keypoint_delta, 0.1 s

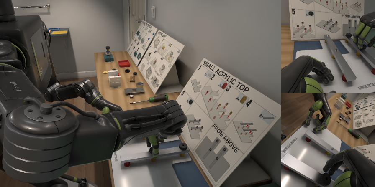R 41 478 515, 1 100 0, -17 0 99, 33, tips 15 23 125, 24 71 125, 6 71 125, -10 40 66, -22 39 59. L -100 516 661, 17 71 -69, -97 1 -23, 20, tips 15 -29 124, 24 -64 125, 6 -64 126, -10 -40 67, -21 -39 60. Base. Camera 544, 0 47 88, 100 0 0

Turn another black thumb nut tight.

R500501501521500515481501488t500500500i500500500m500500500r500500500l500500500 L501506500492501499501503501t500500500i500500500m499495503r500500499l500500500 B500500500
